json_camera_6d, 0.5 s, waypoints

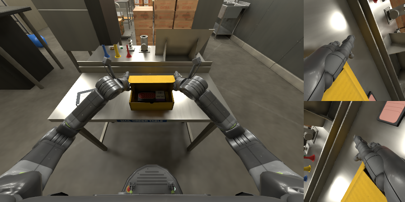R 64 -134 563, -81 -32 49, 54 -8 84, 8, tips 56 104 74, 21 102 125, 4 153 102, -17 145 98, -39 124 84. L -63 -133 564, 82 -32 48, 53 8 -84, 11, tips 55 -104 75, 21 -106 123, 4 -154 102, -17 -145 97, -39 -124 84. Base. Head 0 47. Camera 527, 0 -65 -76
{"right": {"position": [0.064, -0.134, 0.563], "rotation": [0.226, -0.943, -0.243, 0.542, -0.085, 0.836], "gripper": 0.008, "thumb": [0.056, 0.104, 0.074], "index": [0.021, 0.102, 0.125], "middle": [0.004, 0.153, 0.102], "ring": [-0.017, 0.145, 0.098], "little": [-0.039, 0.124, 0.084]}, "left": {"position": [-0.063, -0.133, 0.564], "rotation": [-0.227, -0.944, -0.238, 0.533, 0.084, -0.842], "gripper": 0.011, "thumb": [0.055, -0.104, 0.075], "index": [0.021, -0.106, 0.123], "middle": [0.004, -0.154, 0.102], "ring": [-0.017, -0.145, 0.097], "little": [-0.039, -0.124, 0.084]}, "base": [0.000, 0.000, 0.000], "head": [-0.001, 0.819]}

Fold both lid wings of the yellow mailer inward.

{"right": {"position": [0.061, -0.109, 0.567], "rotation": [0.041, -0.962, -0.272, 0.483, -0.219, 0.848], "gripper": 0.007, "thumb": [0.056, 0.104, 0.074], "index": [0.020, 0.099, 0.125], "middle": [0.004, 0.153, 0.102], "ring": [-0.017, 0.145, 0.098], "little": [-0.040, 0.123, 0.085]}, "left": {"position": [-0.063, -0.109, 0.567], "rotation": [-0.035, -0.962, -0.270, 0.481, 0.221, -0.848], "gripper": 0.009, "thumb": [0.055, -0.104, 0.075], "index": [0.021, -0.101, 0.124], "middle": [0.004, -0.154, 0.101], "ring": [-0.018, -0.144, 0.098], "little": [-0.040, -0.123, 0.085]}, "base": [0.000, 0.000, 0.000], "head": [0.001, 0.817]}
